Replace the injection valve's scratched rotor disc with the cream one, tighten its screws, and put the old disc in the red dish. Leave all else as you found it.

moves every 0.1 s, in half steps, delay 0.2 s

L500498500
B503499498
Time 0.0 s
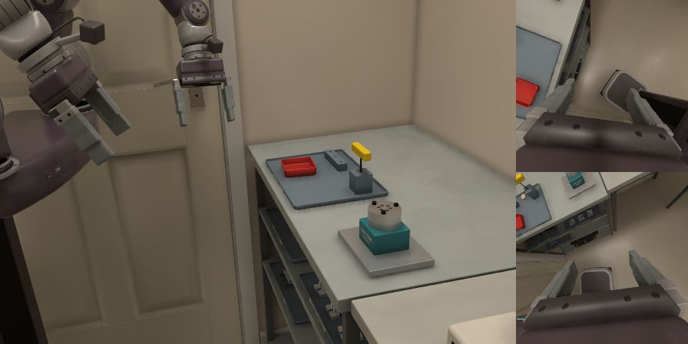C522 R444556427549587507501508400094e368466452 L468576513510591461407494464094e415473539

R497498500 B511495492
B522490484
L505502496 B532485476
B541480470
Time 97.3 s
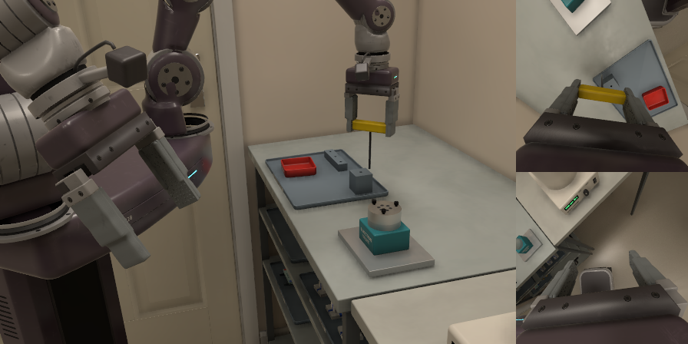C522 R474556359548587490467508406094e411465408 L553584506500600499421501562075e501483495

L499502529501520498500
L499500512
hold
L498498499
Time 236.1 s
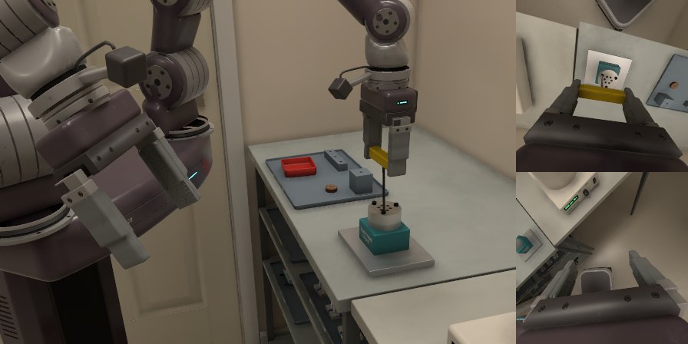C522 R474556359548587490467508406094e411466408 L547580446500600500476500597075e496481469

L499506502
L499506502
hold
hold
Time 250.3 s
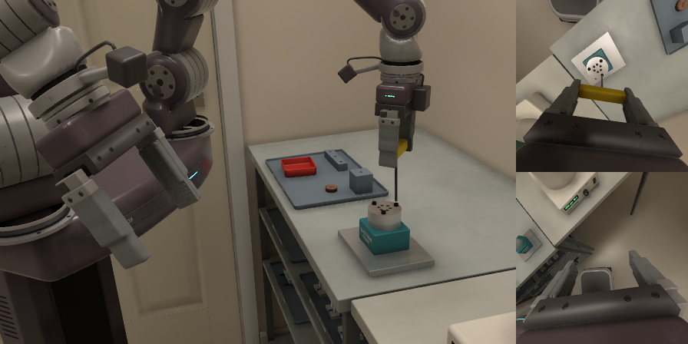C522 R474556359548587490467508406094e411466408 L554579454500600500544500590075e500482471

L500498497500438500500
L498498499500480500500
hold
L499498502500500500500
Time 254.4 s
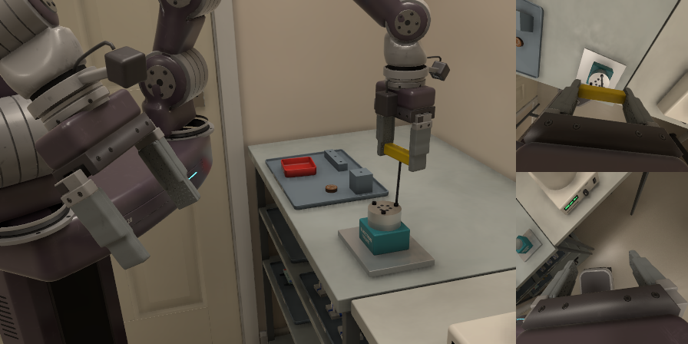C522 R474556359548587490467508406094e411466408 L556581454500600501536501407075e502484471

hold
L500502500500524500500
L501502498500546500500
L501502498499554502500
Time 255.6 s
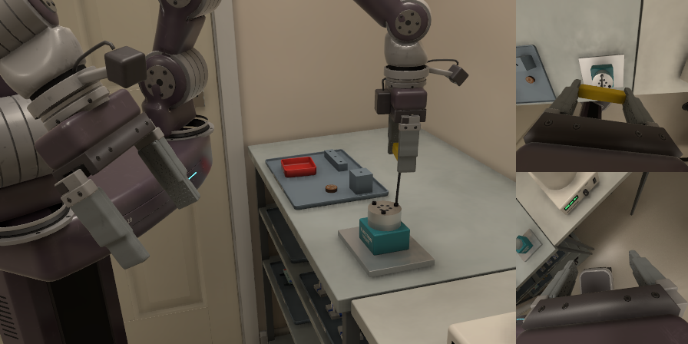C522 R474556359548587490467508406094e411466408 L556581453500600500494500400075e502484471

L500494500500488500500
L499486502500488500500
L499488502500452500500
L498494503500412500500
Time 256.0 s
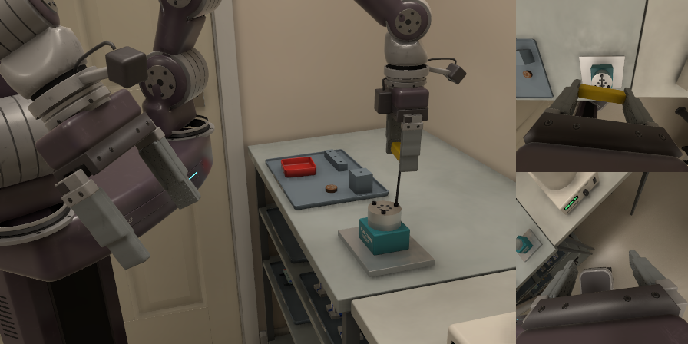C522 R474556359548587490467508406094e411466408 L556580454500600500503500400075e502484471

L496498505501396498500
L495498504503392500500
L495498504502392501500
L495498504500392500500
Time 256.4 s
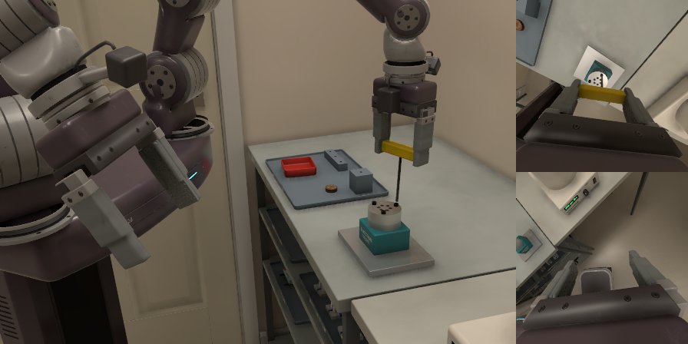C522 R474556359548587490467508406094e411466408 L556579454500600500555500417075e501483471

L494498501500392500500
L493498500502390501500
L493498500502390501500
L496500499502400501500
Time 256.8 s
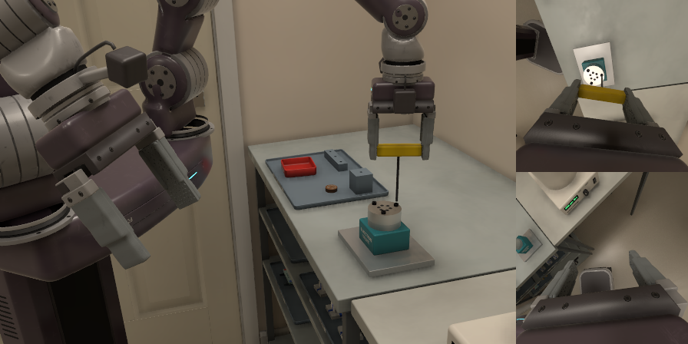C522 R474556359548587490467508406094e411466408 L555579455500600500600500496075e501483472

L497502498500438500500
L498506499
L499508502500496500500
L499506502
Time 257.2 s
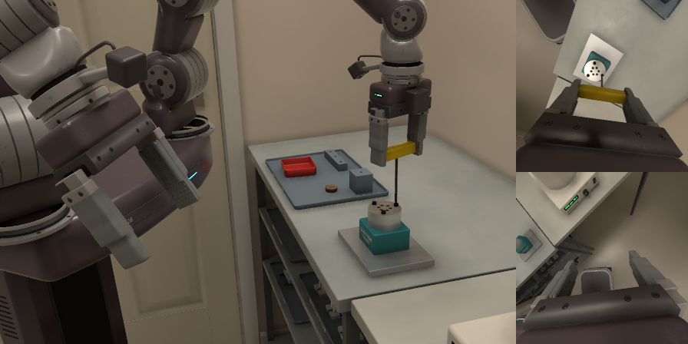C522 R474556359548587490467508406094e411466408 L554580454499600500586501552075e501483472

hold
hold
L499500502500530500500
L499500502500556500500
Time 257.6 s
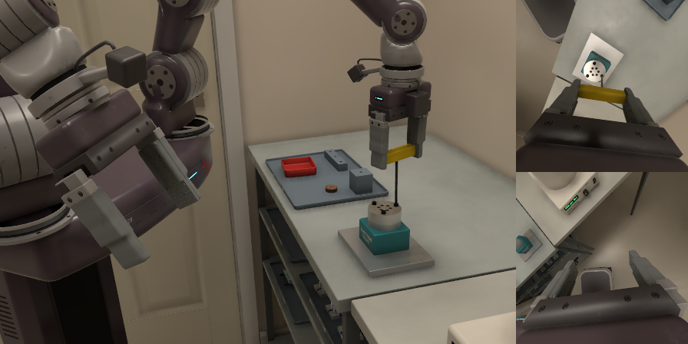C522 R474556359548587490467508406094e411466408 L554581454499600500585501553075e501483471

L499500502500540500500
L499500502500516500500
hold
hold
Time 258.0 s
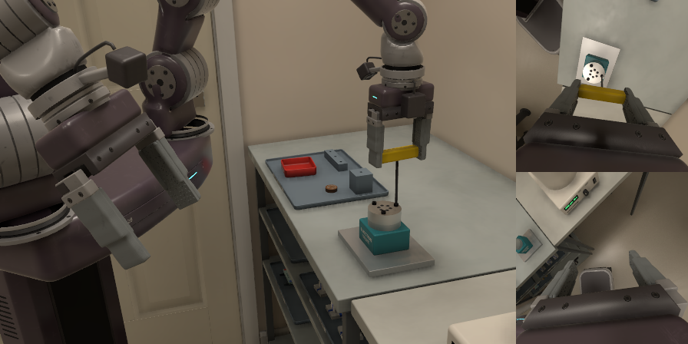C522 R474556359548587490467508406094e411466408 L555581454500600500595500530075e501483471

L499500502498538499500
L500502503498572499500
L502502501500584500500
L502502501500586500500
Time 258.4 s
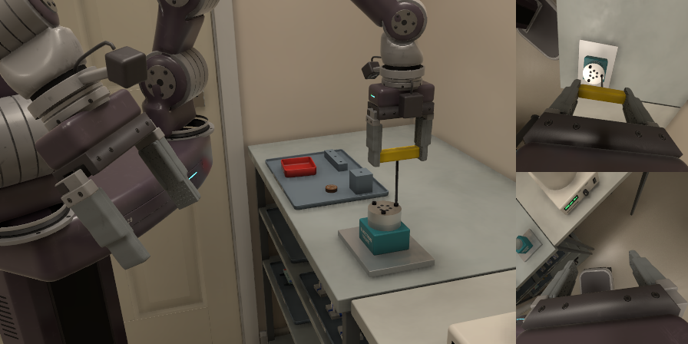C522 R474556359548587490467508406094e411466408 L555581454500600500599500512075e501483471

L502502501498586499500
L502502501497580500500
L502502501497552500500
hold
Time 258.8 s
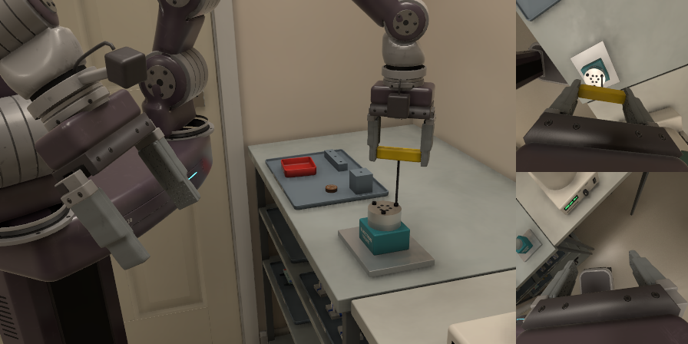C522 R474556359548587490467508406094e411466408 L555581454500600501588500453075e502484471

hold
hold
L499498502500496500500
L499494502500486500500
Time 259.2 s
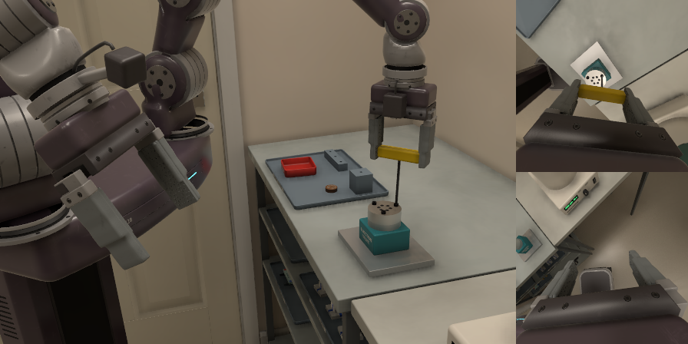C522 R474556359548587490467508406094e411466408 L556581454500600500581500442075e502484471

L499478502500488500500
L499462509500488500500
L495472538500458500500
L494496570500424500500
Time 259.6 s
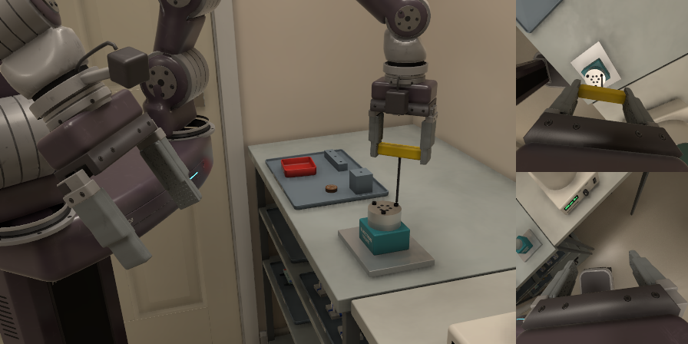C522 R474556359548587490467508406094e411466408 L556578455500600500585500448075e501483471

L496510588501406498500
L494514597503400500500
L493516599502398501500
L493516596502398501500
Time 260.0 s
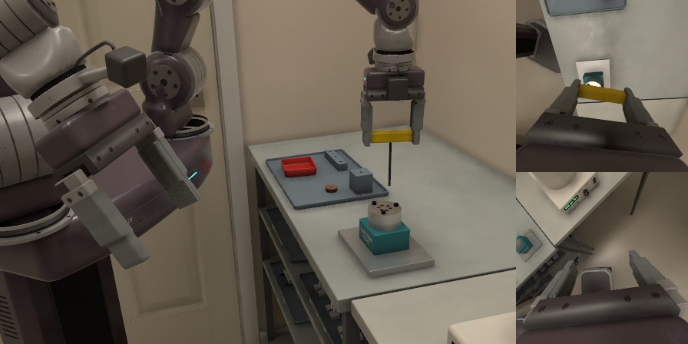C522 R474556359548587490467508406094e411466408 L555578470500600499600500504075e499481478

L494518597504396501500
L493518599504396501500
L493518599503396500500
L494516594502400501500
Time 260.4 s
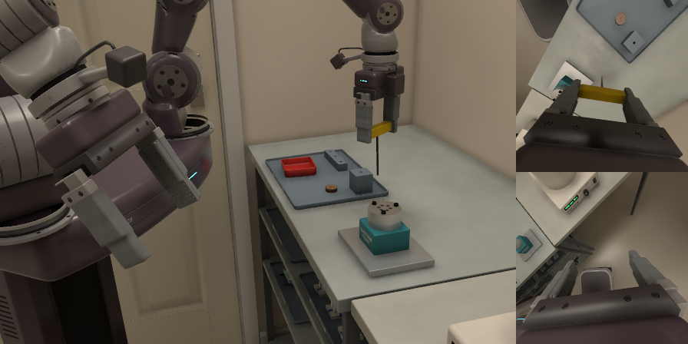C522 R474556359548587490467508406094e411466408 L554581489500600499574501567075e500481487

L494514584502412501500
L496512571503424500500
L497508549503446500500
L497504528503470500500
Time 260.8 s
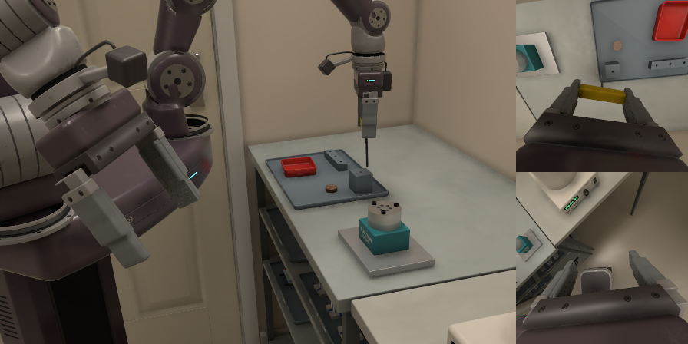C522 R474556359548587490467508406094e411466408 L552585512500600499502501600075e501484497

L499500512503486500500
L498498503500496500500
hold
hold
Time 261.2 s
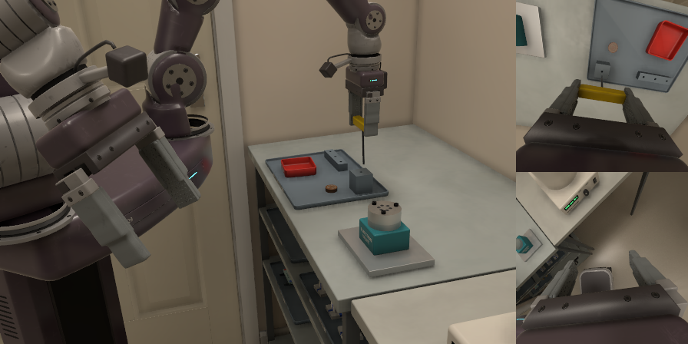C522 R474556359548587490467508406094e411466408 L552587517500600500480500598075e502485500

hold
hold
L500498497
hold
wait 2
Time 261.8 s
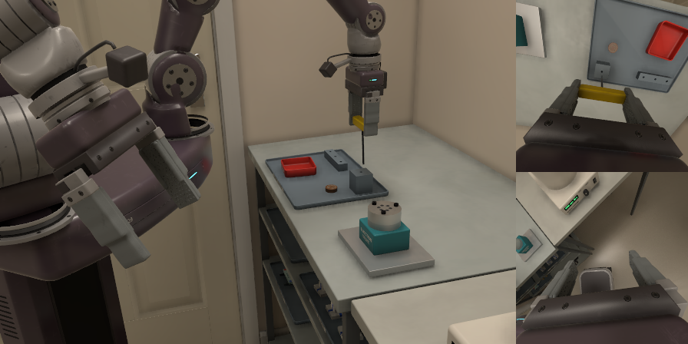C522 R474556359548587490467508406094e411466408 L552587517500600500481500598075e502485500

L492506497
L488516496
L490516497
L494512498
L498512499
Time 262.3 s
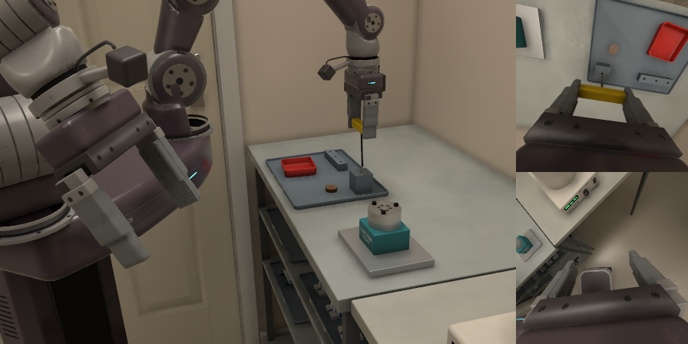C522 R474556359548587490467508406094e411466408 L551588517500600500481500598075e502485500

L498514499
L498508499
L498502499
hold
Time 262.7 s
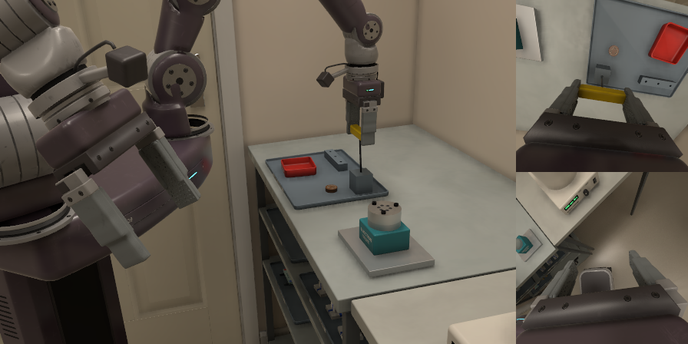C522 R474556359548587490467508406094e411466408 L551592517500600500481500598075e503487501

hold
L498528499
L498556499
L498546499
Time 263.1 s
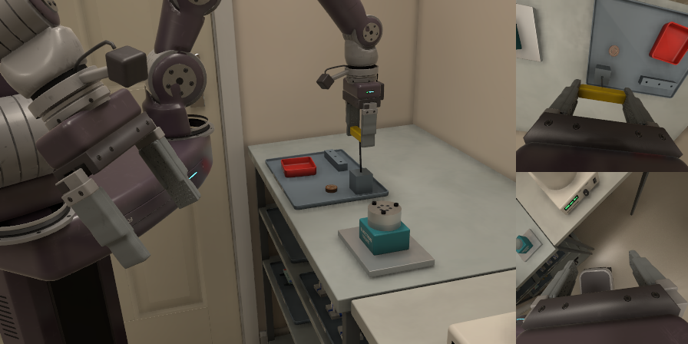C522 R474556359548587490467508406094e411466408 L551592517500600500481500598075e503487501

L497524500500500500519
hold
hold
hold
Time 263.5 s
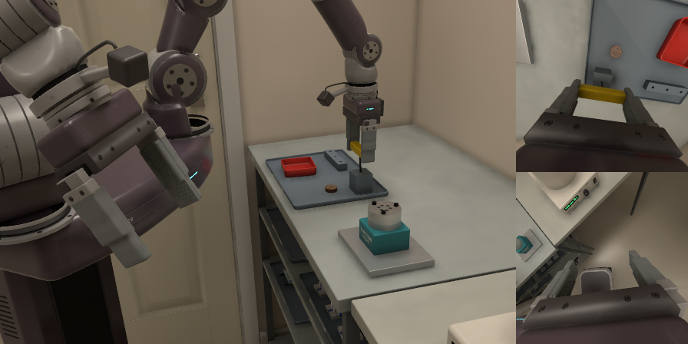C522 R474556359548587490467508406094e411466408 L551602517500600500481500598080e507492502

hold
hold
L498464499
L498430499499496502460
L491434496489478505460
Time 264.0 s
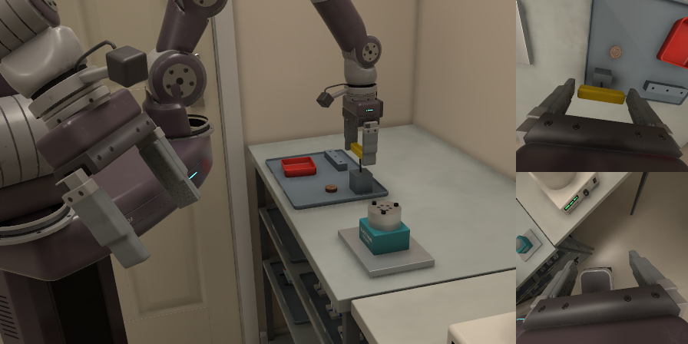C522 R474556359548587490467508406094e411466408 L550601517500600500481500598094e508492502

L482454494477454508467
L476476495463432513500
L472492495455416515500
L472502495453408513500
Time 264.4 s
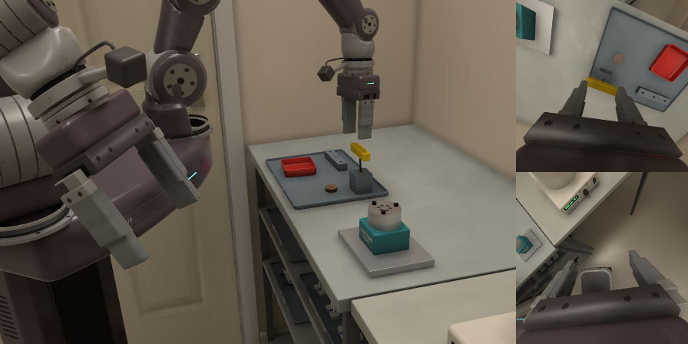C522 R474556359548587490467508406094e411466408 L548589516498599488457510590046e502486503

L475506494455406512500
L476514495457406511500
L477520498459406510500
L480528500461404509500
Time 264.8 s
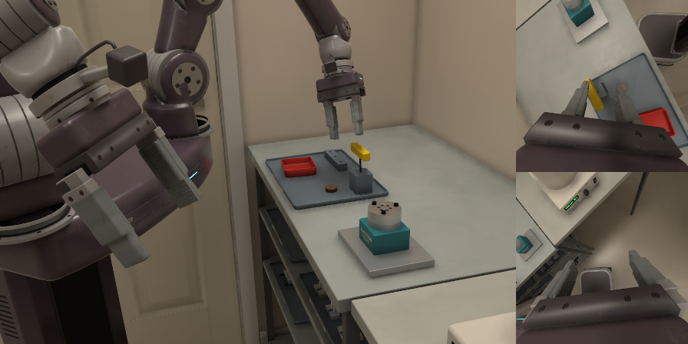C522 R474556359548587490467508406094e411466408 L542590515510589455410527533046e499488513

Re499500502 L482536504464404509500e466524530
L480542508465404507500
L480546510468404507500
L482548512475412507500
